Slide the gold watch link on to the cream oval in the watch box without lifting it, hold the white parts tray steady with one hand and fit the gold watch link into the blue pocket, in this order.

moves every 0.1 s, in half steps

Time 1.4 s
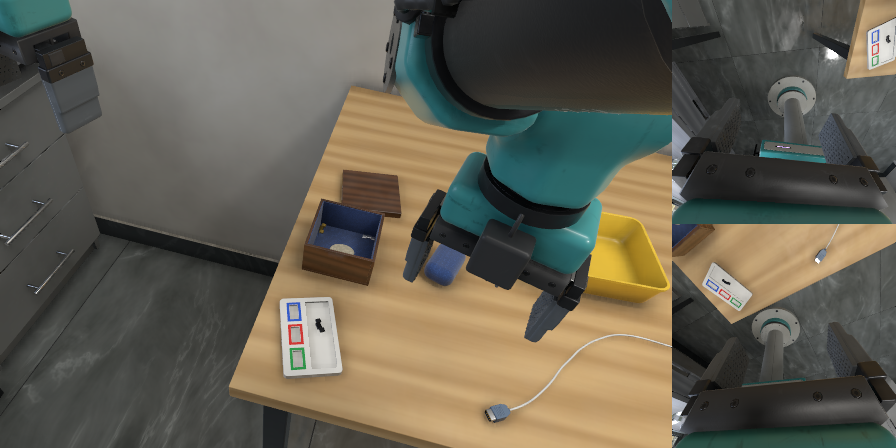C545 R536577308500600501587500451094 L440565345501600500587499451094

R500500500500500500460 L500500500500500500460
R496510504504500502460 L518510504500506500460
R490526508510498508460 L546524509500516500460
R484544514520496514500 L574540513498528500460
R476558520532496520500 L594550517498540500460
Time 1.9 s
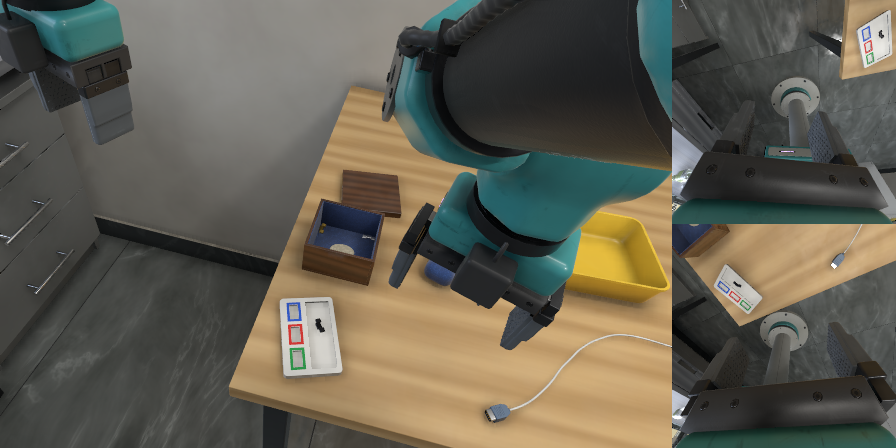C545 R534584310492599511588512453091 L452571348500600499579499438060

R472566524540494525500 L606556521500550500460
R470568524544492531460 L610558521500556498460
R472564522544492531460 L604556521498556498460
R476556520540494525460 L592550519498552498462
R476552520536496524460 L592548517500552498500
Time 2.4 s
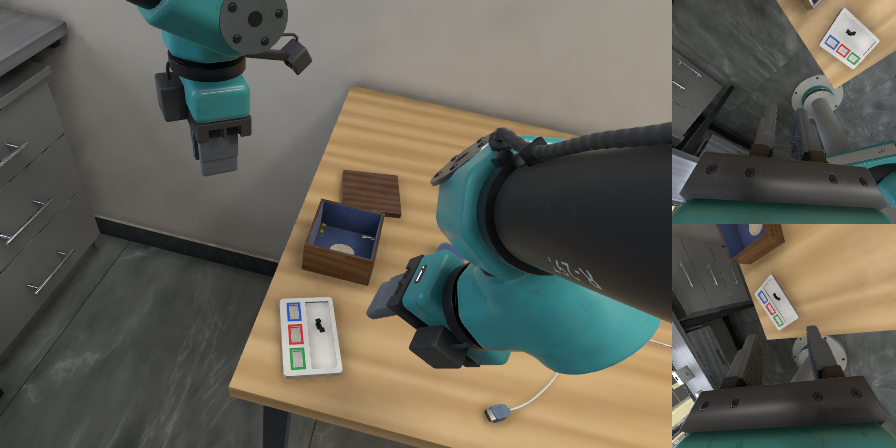C545 R526601316467583545582549470046 L479586353500600498539498408016

R478548518532496522460 L594554519500556500500
R482544516528496518460 L600562521498558500500
R488534512520496512467 L598570519498554498500
R490522508512498508500 L594574517500550498500
R494510504 L590578517500542500500
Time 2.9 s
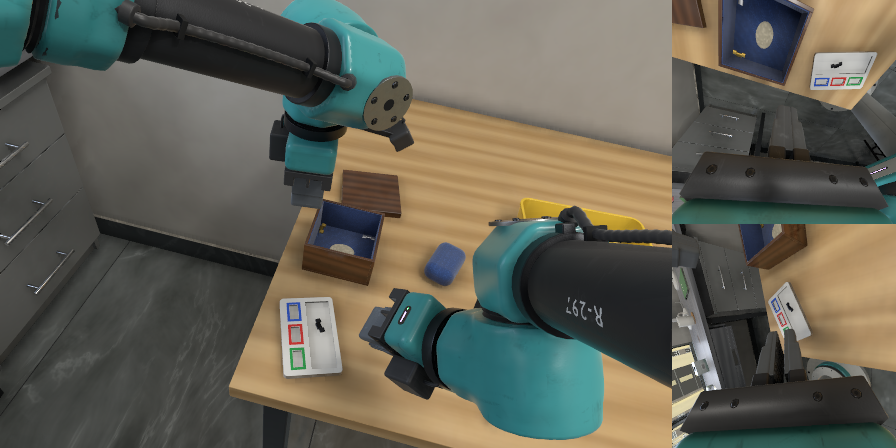C545 R522610319457569558576563482001 L506604359499600496489496401000

L578572515500532500500
L554556511500516498500
R500500500 L534538508
L516518506
hold
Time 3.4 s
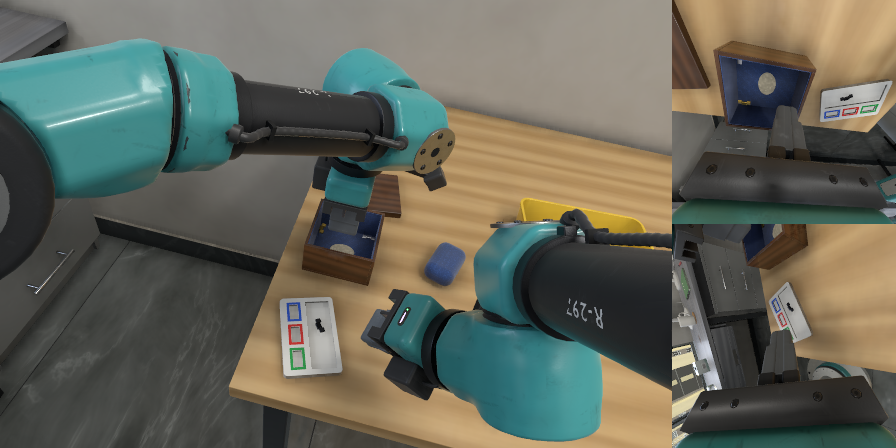C545 R522610319456568558576563483000 L517615361499600496478496402000

hold
hold
L500526498498500500500
L502552496496502502500
L504562494
